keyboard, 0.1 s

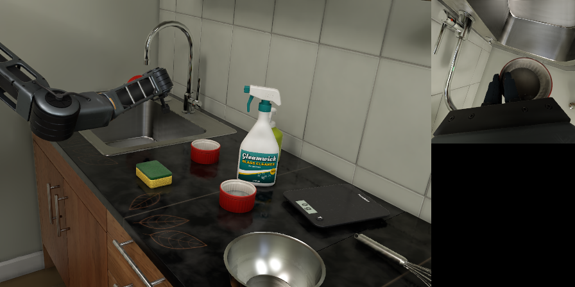R -198 371 1430, -24 30 92, -78 51 -36, 12. Camera 1370, 3 37 93, 100 -8 0

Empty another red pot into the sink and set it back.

> d3 f2 s12 k4 l2 x12
